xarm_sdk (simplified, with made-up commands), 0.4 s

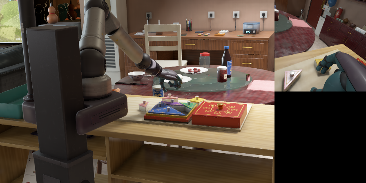R 725 98 108, 36 10 -93, 73 -65 21, 41, tips 16 19 125, 24 75 126, 7 75 125, -10 41 66, -21 39 59. Base. Camera -996 -1001 639, 77 58 -26, 59 -80 -5
arm.set_servo_cartesian([724.6, 98.3, 107.8, 167.2, -17.9, 52.1])
arm.set_gripper_position(367)
arm.move_thumb(15.5, 18.7, 124.5)
arm.move_index(23.8, 74.9, 125.7)
arm.move_middle(6.7, 75.3, 125.4)
arm.move_ring(-9.6, 40.6, 65.8)
arm.move_little(-21.4, 38.9, 59.4)
base.move(0.0, 0.0, 0.0)

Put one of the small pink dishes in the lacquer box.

arm.set_servo_cartesian([766.9, 136.4, 101.1, 167.0, -15.7, 39.2])
arm.move_thumb(15.4, 18.8, 124.5)
arm.move_index(23.7, 75.7, 125.2)
arm.move_middle(6.7, 75.4, 125.5)
arm.move_ring(-9.7, 40.7, 65.3)
arm.move_little(-21.5, 38.9, 59.9)
